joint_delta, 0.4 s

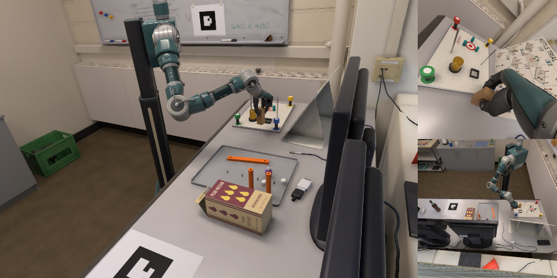R joints 2 42 4 107 61 -75 -29, 472 -289 859, 0 -1 -100, 79 61 -1, 25, tips 15 25 125, 24 64 126, 6 65 125, -10 43 56, -22 42 51. Torso joints 726. Base. Camera 174 -1490 1420, 2 87 -49, 99 -8 -10

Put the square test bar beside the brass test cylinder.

R674431345389514458384485t502518495i499489497m500493498r500500500l500500500 B500500500
